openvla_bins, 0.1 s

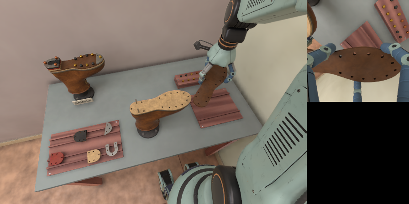R 238 -113 609, 0 50 87, 83 -49 28, 100, tips 0 -55 147, 49 28 147, -55 30 146. Base. Head -14 60. Camera 747, 0 -50 -86

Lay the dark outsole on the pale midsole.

120 127 118 128 134 139 152 128 128 128 128 128 128 128 128 128 128 128 128 128 128
